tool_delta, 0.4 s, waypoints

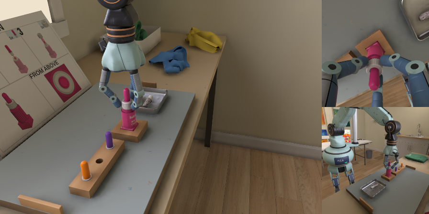R -85 302 557, 0 100 0, 99 0 15, 26, tips 0 -22 146, 18 6 146, -16 15 147. Base. Camera 417, -1 50 87, 100 2 0

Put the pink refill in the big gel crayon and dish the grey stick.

R500499467500500501549t500476500i522517501m477509500 B500500500
